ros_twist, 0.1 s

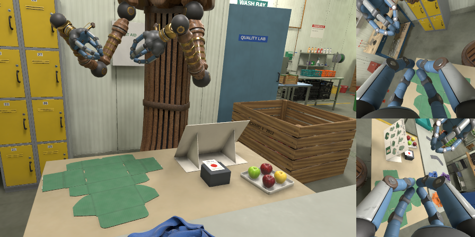R 582 -111 611, -5 84 -55, 100 3 -4, 13, tips 0 -16 179, 15 0 178, 0 16 179, -15 0 178. L 577 105 612, -6 -84 -54, -100 2 8, 13, tips 0 16 179, 16 0 179, 0 -16 179, -16 0 179. Base. Camera 1674 731 682, -90 -31 -29, -34 94 5

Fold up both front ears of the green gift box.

right_twist: {linear: {x: -0.037, y: -0.068, z: -0.045}, angular: {x: -0.58, y: 0.16, z: 0.02}}
right_gripper: {position: 0.013}
right_thumb: {thumb_x: 0.000, thumb_y: 0.000, thumb_z: 0.000}
right_index: {index_x: 0.000, index_y: 0.000, index_z: 0.000}
right_middle: {middle_x: 0.000, middle_y: 0.000, middle_z: 0.000}
right_ring: {ring_x: 0.000, ring_y: 0.000, ring_z: 0.000}
left_twist: {linear: {x: -0.021, y: 0.073, z: -0.049}, angular: {x: 0.58, y: 0.07, z: -0.13}}
left_gripper: {position: 0.012}
left_thumb: {thumb_x: 0.000, thumb_y: 0.000, thumb_z: 0.000}
left_index: {index_x: 0.000, index_y: 0.000, index_z: 0.000}
left_middle: {middle_x: 0.000, middle_y: 0.000, middle_z: 0.000}
left_ring: {ring_x: 0.000, ring_y: 0.000, ring_z: 0.000}
cmd_vel: {linear: {x: 0.000, y: 0.000}, angular: {z: 0.00}}
